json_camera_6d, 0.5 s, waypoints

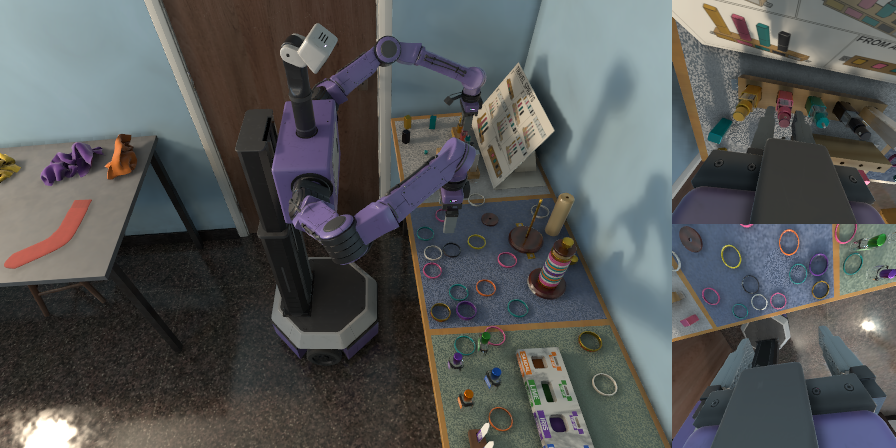R 303 -26 1227, 8 64 77, -5 77 -63, 94. L 517 -395 1783, 9 64 77, 2 77 -64, 27. Base. Camera 1263, -9 -64 -77
{"right": {"position": [0.303, -0.026, 1.227], "rotation": [0.995, -0.018, -0.095, -0.047, 0.771, -0.635], "gripper": 0.094}, "left": {"position": [0.517, -0.395, 1.783], "rotation": [0.996, -0.070, -0.054, 0.020, 0.769, -0.639], "gripper": 0.027}, "base": [0.000, 0.000, 0.000]}

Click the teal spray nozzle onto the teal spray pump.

{"right": {"position": [0.302, -0.026, 1.227], "rotation": [0.995, -0.019, -0.096, -0.047, 0.772, -0.634], "gripper": 0.094}, "left": {"position": [0.503, -0.417, 1.752], "rotation": [0.996, -0.071, -0.054, 0.020, 0.769, -0.638], "gripper": 0.027}, "base": [0.000, 0.000, 0.000]}
